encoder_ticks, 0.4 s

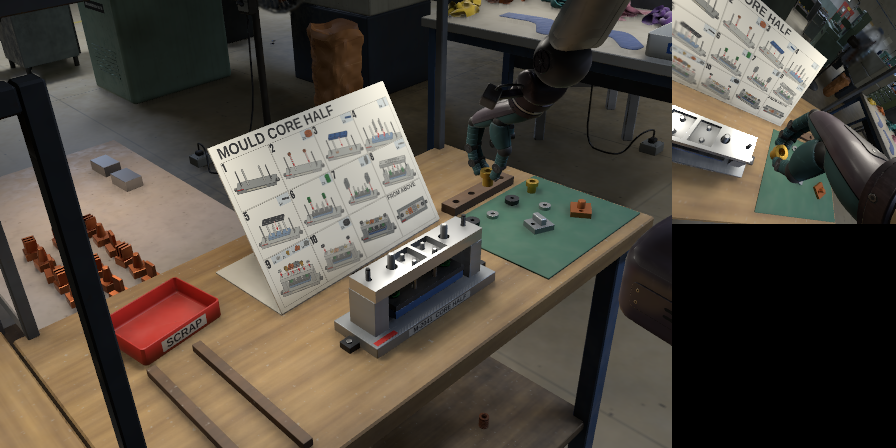R joints 15 40 10 114 -3 -10 -7, 554 -31 204, 1 0 -100, 100 2 1, 16, tips 15 31 124, 24 61 125, 7 63 125, -10 43 56, -22 42 51. Torso joints 880. Base. Camera -212 664 702, 76 -41 -50, -50 -87 -6
2224,2500,2158,3341,2010,1935,1963,16,15,31,124,24,61,125,7,63,125,-10,43,56,-22,42,51,880,0,0,2048

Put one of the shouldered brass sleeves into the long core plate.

1985,2555,2044,3329,2153,1881,1986,1,17,54,115,22,50,121,6,51,120,-10,42,56,-21,42,51,880,0,0,2048
